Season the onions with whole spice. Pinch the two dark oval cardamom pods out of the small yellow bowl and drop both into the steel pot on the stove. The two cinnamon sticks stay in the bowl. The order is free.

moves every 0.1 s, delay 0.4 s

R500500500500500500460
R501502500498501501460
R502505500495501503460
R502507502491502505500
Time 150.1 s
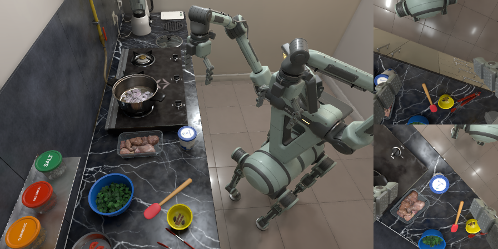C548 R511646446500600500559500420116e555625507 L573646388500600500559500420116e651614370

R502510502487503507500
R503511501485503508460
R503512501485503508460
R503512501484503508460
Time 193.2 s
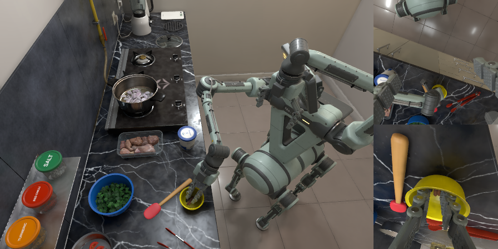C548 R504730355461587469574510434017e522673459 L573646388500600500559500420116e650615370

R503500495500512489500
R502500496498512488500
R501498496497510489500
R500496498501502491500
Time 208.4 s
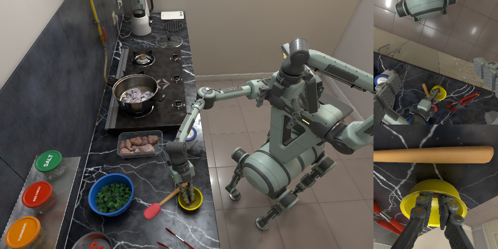C548 R500731356518592465590499544010e521684455 L573646388500600500559500420116e650615369

R497501496
R495502492
R494502490
R493502488
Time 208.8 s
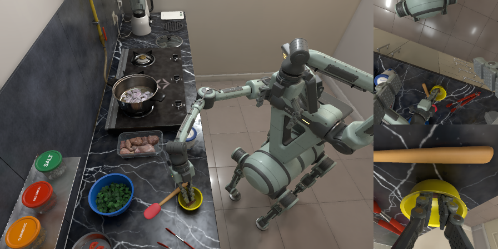C548 R500731355518592465590499544010e522684454 L573646388500600500559500420116e650615369

R492502488
R492502488500500500500
R493502489
R495502491
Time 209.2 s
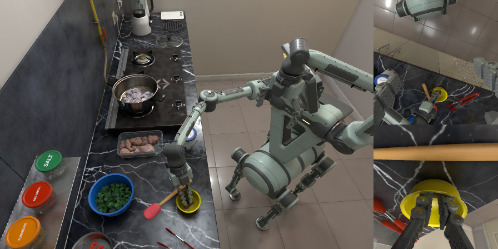C548 R498731352518592466590499544010e523685450 L573646388500600500559500420116e650615369

R497502494
R498502497
hold
R499502499
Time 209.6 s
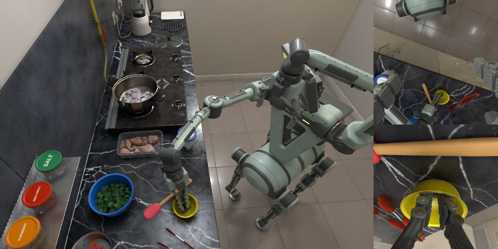C548 R494731347519592466590498544010e529685439 L573646388500600500559500420116e650615369

hold
hold
R500500500
R500498500
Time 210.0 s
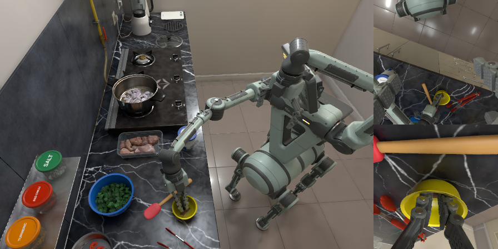C548 R494731347519592466590498544010e530685437 L573646388500600500559500420116e650615369

R500494501500501500500
R500489500500503500500
R501482500501508501500
R502475499501511502500
R501470499502513503500e501478505
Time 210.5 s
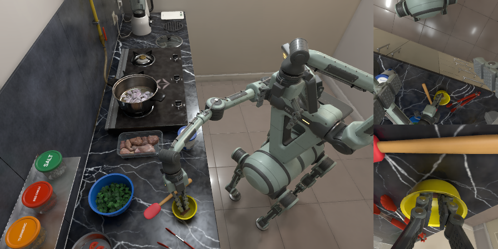C548 R494731347518592466590499544010e530685437 L573646388500600500559500420116e650615369

R501471499503514503500
R501481499502509502500
R500494500501503500500
hold
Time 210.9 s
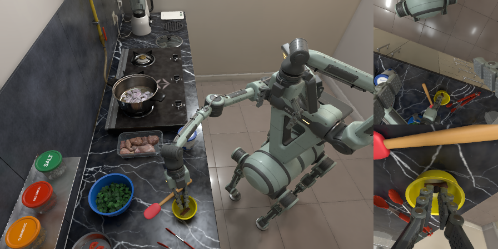C548 R494723346513593465594500534010e529681440 L573646388500600500559500420116e650615369

hold
R500491501500500500500
R498482505500501500500
R495476514501502501500
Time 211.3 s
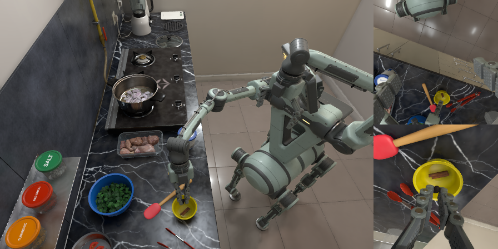C548 R494715346506594467598501521010e531675440 L573646388500600500559500420116e650615369

R490475525502504501500
R485476536503505501500
R482480543503506500500e488486536
R482481545503506500500
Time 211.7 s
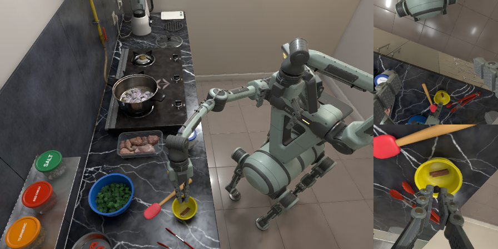C548 R494711347506594467598501521010e532673440 L573646388500600500559500420116e650615369

R482480546503506501500
R482480546504507501500
R481481546504507501500
R482481545504507501500e498488527
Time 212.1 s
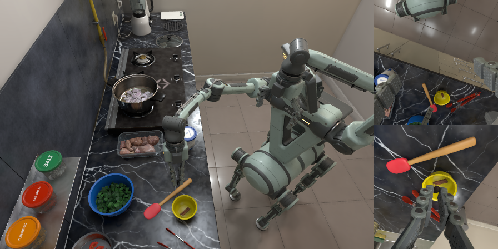C548 R488701362502595470599502513010e527667452 L573646388500600500559500420116e650615369

R482480546504508501500e500487525
R482480546504508501500e501489523
R482481545504508501500
R481482546504508501500
